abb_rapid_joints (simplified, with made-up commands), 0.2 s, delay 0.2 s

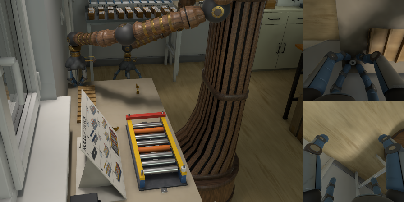R joints 102 46 -112 78 47 -66 -95, 417 -621 559, 0 0 -100, 0 100 0, 195, tips 0 -110 179, 109 0 179, 0 109 179, -109 0 179. L joints -11 70 -90 39 76 -74 9, 763 -169 799, 0 0 -100, -73 68 0, 32, tips 0 26 179, 26 0 179, 0 -26 179, -25 0 179. Torso joints 382. Base. Camera 616 1667 1753, -15 -85 -51, -99 15 3
T_ROB_R: MoveAbsJ [101.7,46.2,-112.0,77.8,47.2,-65.7,-95.4], v10, fine, tool0;
T_ROB_R: g_MoveTo 195.4;
T_ROB_R: Set_thumb [0.0,-109.6,178.9];
T_ROB_R: Set_index [109.4,0.0,179.0];
T_ROB_R: Set_middle [0.0,109.4,179.0];
T_ROB_R: Set_ring [-109.4,0.0,179.0];
T_ROB_L: MoveAbsJ [-10.9,69.6,-89.6,39.2,76.5,-74.3,9.0], v10, fine, tool0;
T_ROB_L: g_MoveTo 32.3;
T_ROB_L: Set_thumb [0.0,25.6,179.2];
T_ROB_L: Set_index [25.7,0.0,178.7];
T_ROB_L: Set_middle [0.2,-26.2,178.9];
T_ROB_L: Set_ring [-25.5,-0.1,178.5];
Set_torso [382.4];
Set_base [0.0,0.0,0.0];

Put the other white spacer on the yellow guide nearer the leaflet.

T_ROB_L: MoveAbsJ [-10.9,69.6,-89.6,39.3,76.4,-74.3,9.0], v10, fine, tool0;
T_ROB_L: g_MoveTo 21.1;
T_ROB_L: Set_thumb [0.0,19.6,179.2];
T_ROB_L: Set_index [20.7,0.0,178.7];
T_ROB_L: Set_middle [0.2,-21.2,178.9];
T_ROB_L: Set_ring [-21.5,-0.1,178.5];
Set_base [-0.2,0.1,0.0];
